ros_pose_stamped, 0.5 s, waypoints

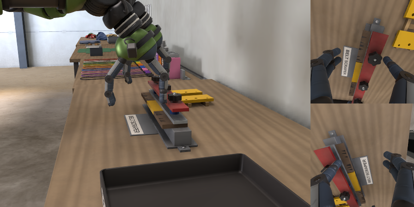R 393 -163 103, 0 0 -100, -99 13 0, 99, tips 0 -59 146, 12 58 147, -12 58 147. L 452 66 109, 0 0 -100, 99 14 0, 100, tips 0 59 145, 12 -58 146, -12 -58 146. Base. Camera 307 -892 280, 16 95 -25, 98 -17 -1
right_pose: {position: {x: 0.3927, y: -0.1626, z: 0.1033}, orientation: {x: 0.659, y: -0.752, z: 0.001, w: 0.000}}
right_gripper: {position: 0.0994}
right_thumb: {thumb_x: 0.0000, thumb_y: -0.0590, thumb_z: 0.1458}
right_index: {index_x: 0.0115, index_y: 0.0575, index_z: 0.1466}
right_middle: {middle_x: -0.0115, middle_y: 0.0575, middle_z: 0.1466}
left_pose: {position: {x: 0.4519, y: 0.0660, z: 0.1094}, orientation: {x: -0.654, y: -0.756, z: 0.001, w: 0.001}}
left_gripper: {position: 0.0999}
left_thumb: {thumb_x: 0.0000, thumb_y: 0.0593, thumb_z: 0.1450}
left_index: {index_x: 0.0115, index_y: -0.0577, index_z: 0.1464}
left_middle: {middle_x: -0.0115, middle_y: -0.0577, middle_z: 0.1464}
base: {forward: 0.0000, left: 0.0000, turn_left: 0.000}

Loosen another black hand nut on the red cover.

right_pose: {position: {x: 0.4380, y: -0.1542, z: 0.1038}, orientation: {x: 0.659, y: -0.752, z: 0.001, w: 0.000}}
right_gripper: {position: 0.1000}
right_thumb: {thumb_x: 0.0000, thumb_y: -0.0592, thumb_z: 0.1458}
right_index: {index_x: 0.0115, index_y: 0.0577, index_z: 0.1465}
right_middle: {middle_x: -0.0115, middle_y: 0.0577, middle_z: 0.1465}
left_pose: {position: {x: 0.4804, y: 0.0710, z: 0.1088}, orientation: {x: -0.755, y: -0.656, z: -0.001, w: -0.002}}
left_gripper: {position: 0.0707}
left_thumb: {thumb_x: 0.0000, thumb_y: 0.0430, thumb_z: 0.1451}
left_index: {index_x: 0.0115, index_y: -0.0420, index_z: 0.1463}
left_middle: {middle_x: -0.0115, middle_y: -0.0420, middle_z: 0.1463}
base: {forward: -0.0001, left: -0.0001, turn_left: -0.001}
